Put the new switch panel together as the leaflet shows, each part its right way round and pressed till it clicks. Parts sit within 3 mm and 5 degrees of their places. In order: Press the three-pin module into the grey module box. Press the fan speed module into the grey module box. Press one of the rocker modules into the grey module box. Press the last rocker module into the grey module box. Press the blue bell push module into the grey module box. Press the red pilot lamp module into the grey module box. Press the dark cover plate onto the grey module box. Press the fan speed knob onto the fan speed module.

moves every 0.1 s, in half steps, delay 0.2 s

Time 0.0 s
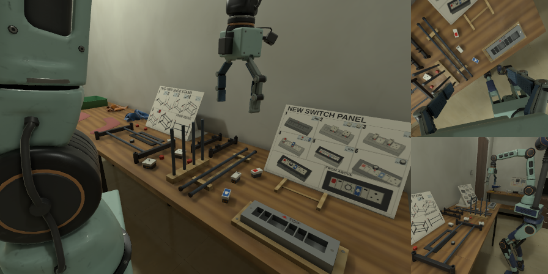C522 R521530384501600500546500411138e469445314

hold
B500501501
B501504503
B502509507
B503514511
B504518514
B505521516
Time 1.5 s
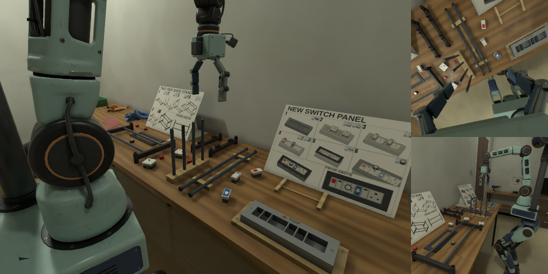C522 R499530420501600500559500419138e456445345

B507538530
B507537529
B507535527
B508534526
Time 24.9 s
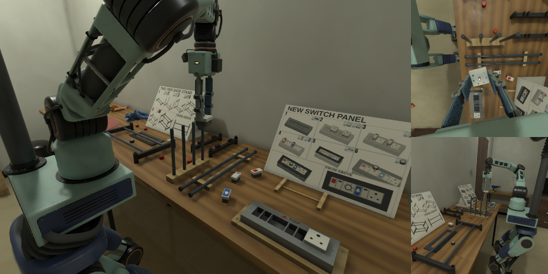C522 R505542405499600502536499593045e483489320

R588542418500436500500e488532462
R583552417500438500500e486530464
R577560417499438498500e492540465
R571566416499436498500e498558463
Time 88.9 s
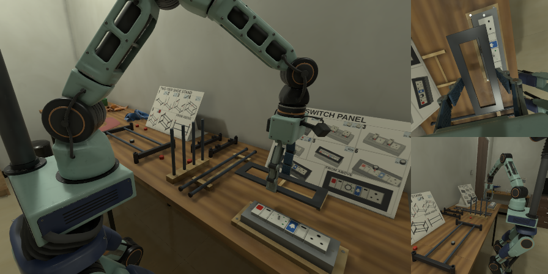C522 R554578364500600500435500424088e478463373

R505568443
R503564474
R501542496
R501520502
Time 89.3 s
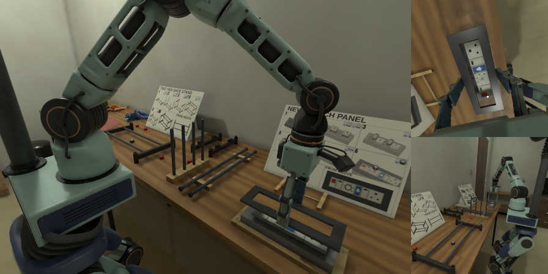C522 R555592350500600500434500424088e485469367

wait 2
R500498500
hold
R500500500
R499506498
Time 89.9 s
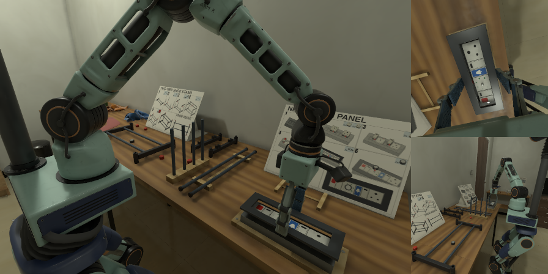C522 R555593350500600500434500424088e486470367

R497512497
R497516497
R499518498
R500518500
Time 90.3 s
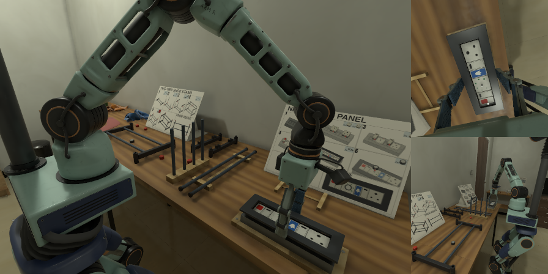C522 R555595350500600500434500424088e487471367

R500516500
R500514500
R500516500
R500520500
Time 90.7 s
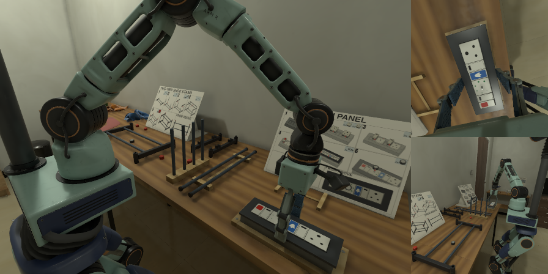C522 R555597350500600500434500424088e488472367

R500522500
hold
hold
R500510500
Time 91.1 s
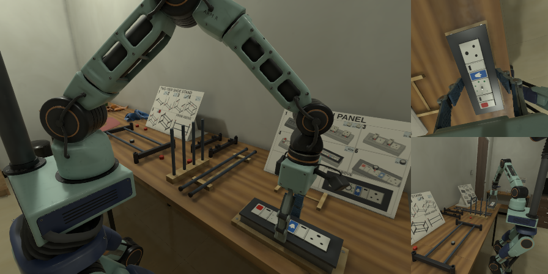C522 R555598350500600500434499424088e489473367

R500500500502500499513
R500498500
hold
hold
R500494500
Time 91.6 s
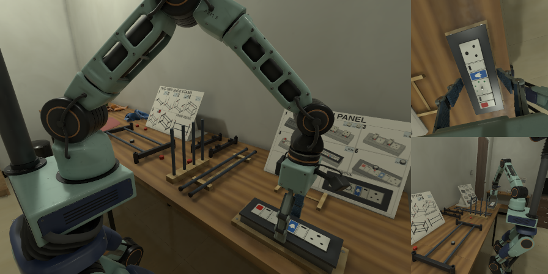C522 R555598350500600500434500424102e488472367

R500470500
R500440500
R498408501500498500500
R497388505500494500497
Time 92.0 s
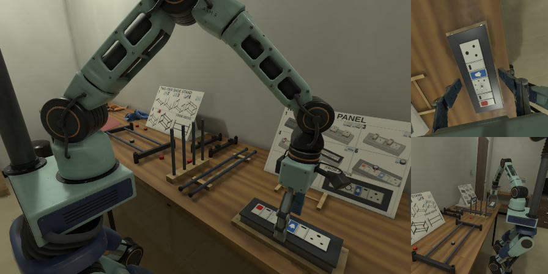C522 R555591350500600500434500425102e485469367

R494378514501490502500
R486380525501486502496
R471388539503482503500
R459398555503480503497
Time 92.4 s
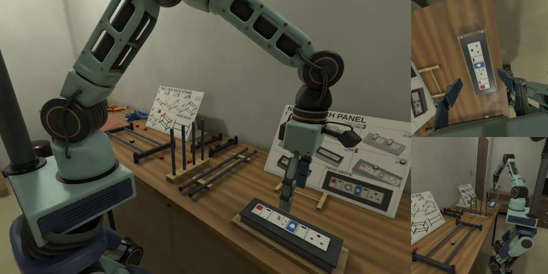C522 R553568352500600500439500421097e473459368

R445416573501478504500
R434436584501478504497
R426458593502478506500
R423474598502478506497
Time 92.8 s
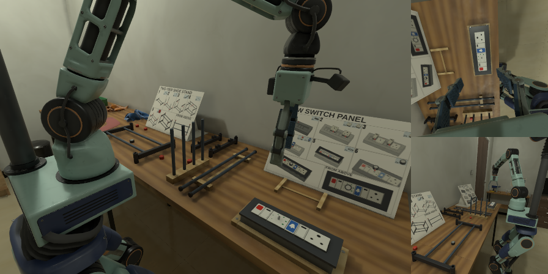C522 R544547365499600501451501413092e458451372

R424488602502478506500
R423494604502478506500
R422498600502478506500
R422498600502478506495
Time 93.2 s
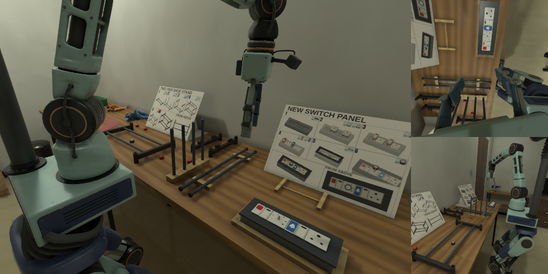C522 R527542387496600501466500406087e445446374

R421496598501478504500
R421496598501478504497
R419496599502478506500
R419498597502478506497
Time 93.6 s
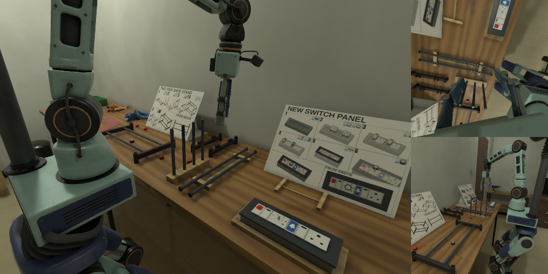C522 R508541411493600501485500401079e436445375

R416498595501478504500
R414496594501478504497
R413496590501478504500
R413496590502478506500
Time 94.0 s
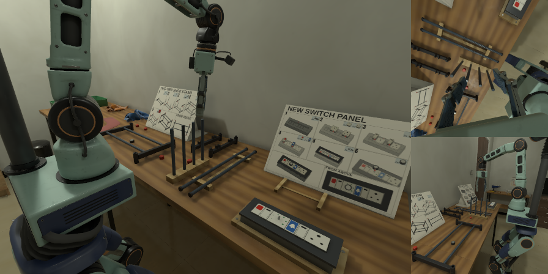C522 R489540433491600499502499400073e433444377

R408496589502480506500
R409498585501480504495
R407496585501478504500
R405496584501478504497
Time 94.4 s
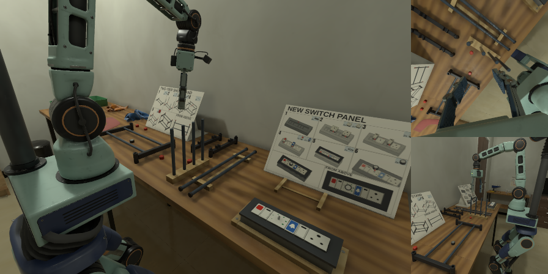C522 R469540452488599497518499402068e433445382

R404498582501478504500
R404496580501478504497
R406496580499480504500e519518555
R406496580499480504497e519524563
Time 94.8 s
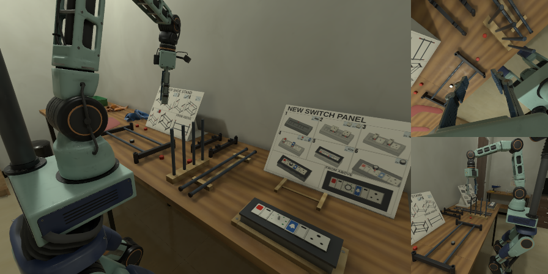C522 R448539471487599495535499406062e436447392

R404498582501478504500
R401498579501478504500
R401504579499478504500
R406514580499478504495
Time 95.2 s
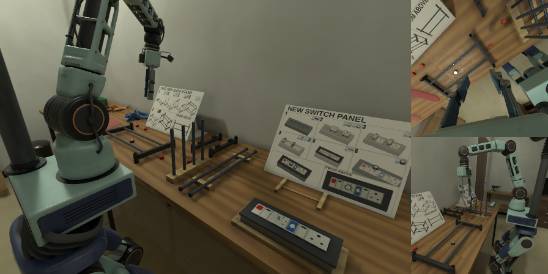C522 R429538487486599492548499412059e438454408

R409532577501478504500
R416552571501480504497
R429578559499480502500
R444600546499478502500
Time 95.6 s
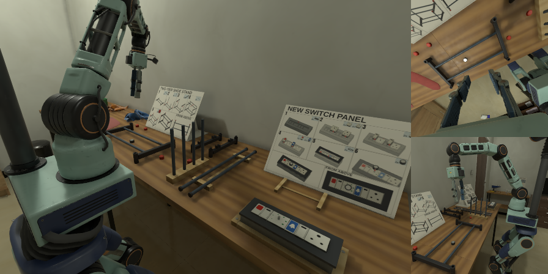C522 R409543504485598488562499421052e434467429

R463614531501482504500
R480620518503486503500
R491620506502490501500
R498616501500494500497e511542526
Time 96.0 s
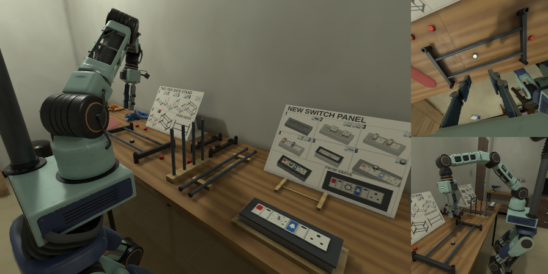C522 R397569513486598483573499432050e430481442

R502590499
R504564499502500501500
R502530499
hold
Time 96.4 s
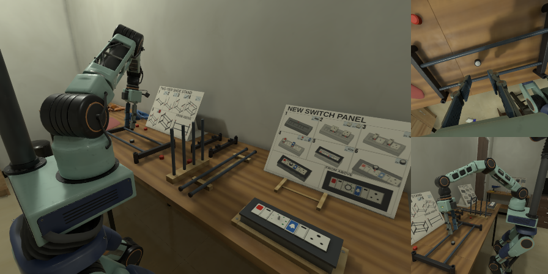C522 R396588513486597482575499434047e431489447

hold
R500500500
R500504500500500500491
R502518501
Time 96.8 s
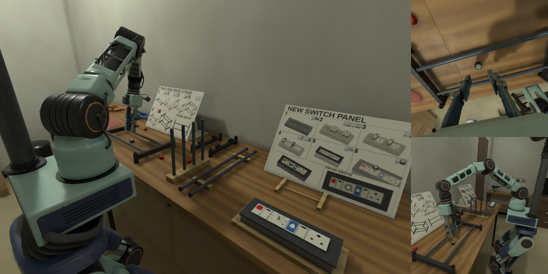C522 R397590513486598484575500434047e431489447

R502532501
R501540502498500501500
R501542502
R502542501
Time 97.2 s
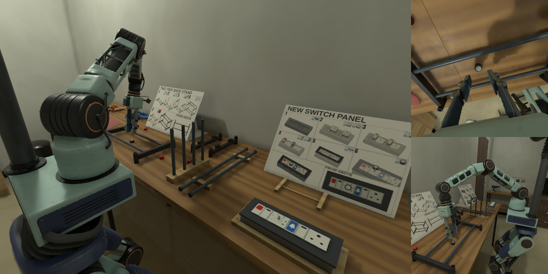C522 R397595513485597483575500434045e431492448

R502540499
R500536500
R499530498
R500516500
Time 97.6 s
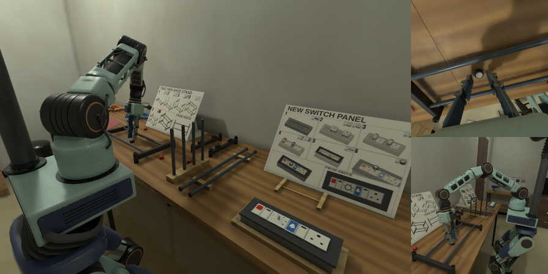C522 R397604513485597483575500434038e431497451

R500506500
hold
hold
R500500500
R498496501
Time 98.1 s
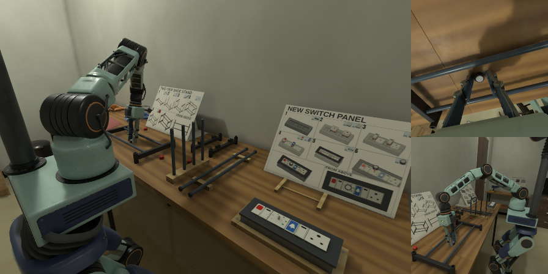C522 R397606513485597483575500434038e431498451

hold
R499496498500500500475
hold
hold
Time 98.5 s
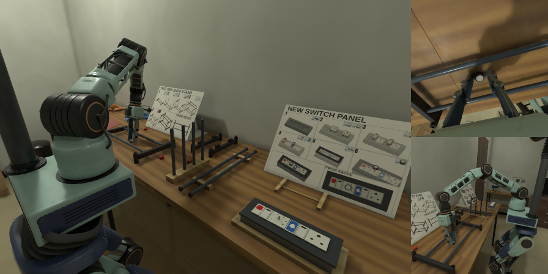C522 R397606513485597483575500434038e431497451

hold
hold
hold
R500496500
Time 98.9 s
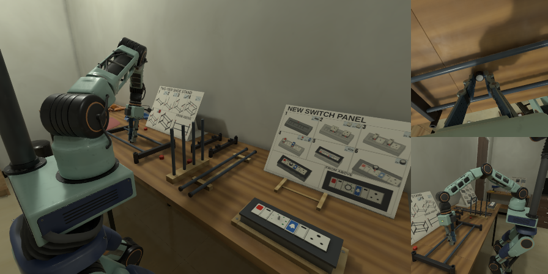C522 R397606513485597483575500434024e431497451

R500472500
R502442499
R512416491
R530406479
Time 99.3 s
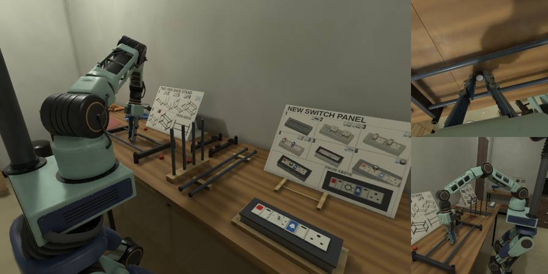C522 R397599513485597483575500434024e431493449

R564418470
R595444468e556452456
R613470473
R622484483
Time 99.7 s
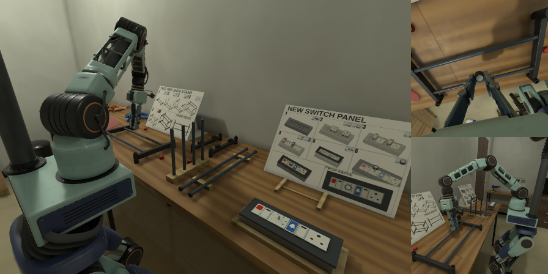C522 R413581507485598484575500434024e439480440

R623492489
R624496491
R623498487
R622498483
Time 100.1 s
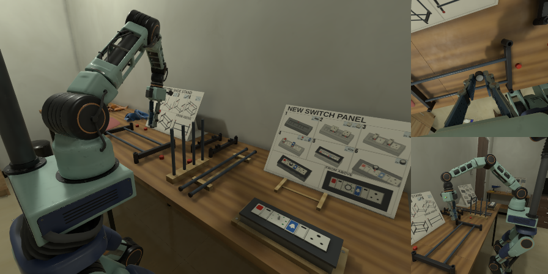C522 R437580504485597483575500434024e451479434

R621498473
R618498468
R616498460e551502467
R615498452500500500500
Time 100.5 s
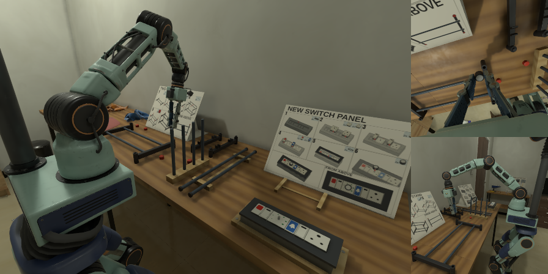C522 R467579498485597483575500434024e461479430

R611498445
R606498440
R602498433
R600498425
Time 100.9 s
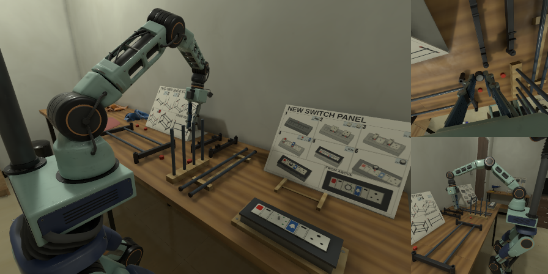C522 R488579487485597483575500434024e471479421

R592498419
R587498416
R583498409
R579500402e525488441
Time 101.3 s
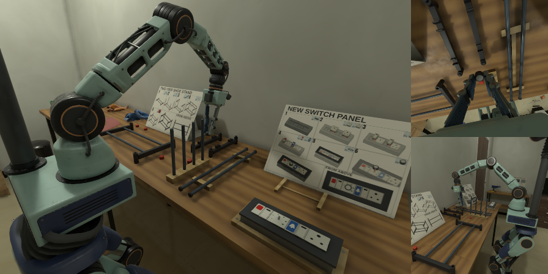C522 R511578466485597483575500434024e478476411

R570498400
R567496395
R560498392500500500500
R552498388
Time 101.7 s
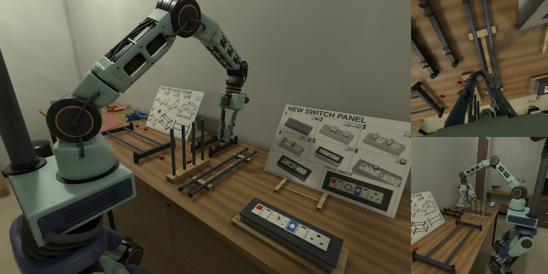C522 R527578444485597483575500434024e482473398

R545498384
R539498384
R530498384
R526496381e494482439
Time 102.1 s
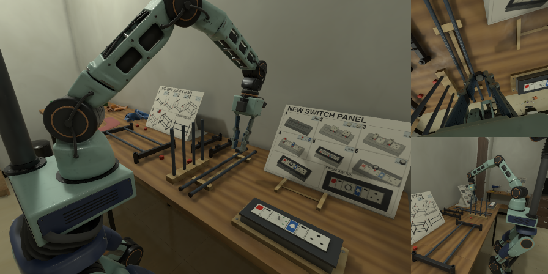C522 R536578418485597483576500434024e483469386

R519496379
R516498375
R511498379
R512498378
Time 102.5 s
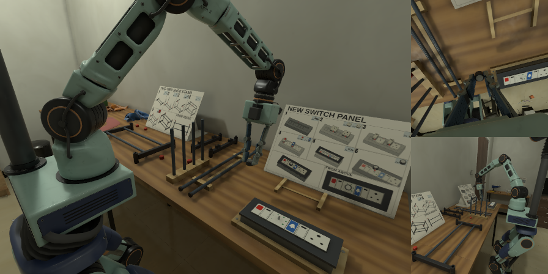C522 R540577391485597483576500435024e481465373

R519504379
R526510383
R542524395
R550536416499500498500
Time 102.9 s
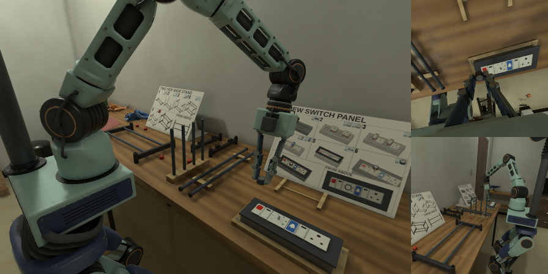C522 R544578367485597483576500434024e480465363

R536546451
R516546481
R503528497
R501510502
